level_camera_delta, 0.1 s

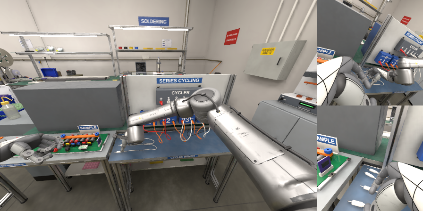R -223 520 478, -45 89 -6, -10 1 100, 11, tips 17 31 122, 18 70 124, 7 47 80, -11 43 71. L -366 318 266, 88 47 -4, 0 -9 -100, 11, tips 17 -31 122, 18 -70 123, 7 -47 80, -11 -43 71. Base. Camera 1340, 0 44 90, 100 0 0

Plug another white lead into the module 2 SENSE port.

R495524511500492502499t500500500i500500500m500500500r500500500 L500500500500500500499t500500500i500500500m500500500r500500500 B500500500
